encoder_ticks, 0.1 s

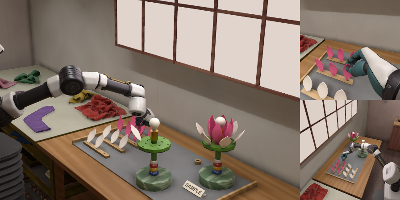R joints -40 141 56 -149 -47 -35, 641 -429 124, 10 58 -81, 99 -14 3, 0, tips 15 39 124, 24 53 125, 6 53 126, -9 40 61, -21 39 56. Torso joints 190. Base. Camera -716 -1785 915, 68 65 -33, 69 -72 1
1597,3653,2689,352,1518,1648,0,15,39,124,24,53,125,6,53,126,-9,40,61,-21,39,56,190,0,0,2048

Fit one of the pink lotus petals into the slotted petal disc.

1605,3653,2691,344,1516,1657,0,15,44,123,23,52,125,7,51,125,-10,40,62,-21,39,56,190,0,0,2048
